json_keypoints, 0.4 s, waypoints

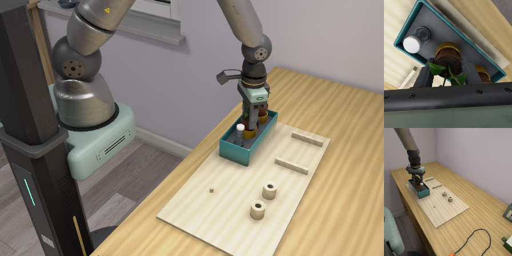R 323 -347 102, 0 -1 -100, 71 71 0, 44. Camera -506 -671 722, 68 43 -60, 53 -85 0
{"arm": {"points": [322.5, -346.0, 222.1, 300.3, -369.3, 102.2, 345.3, -324.3, 102.0]}}

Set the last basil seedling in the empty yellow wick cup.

{"arm": {"points": [322.0, -346.4, 221.6, 295.1, -374.7, 101.6, 350.4, -318.8, 101.7]}}
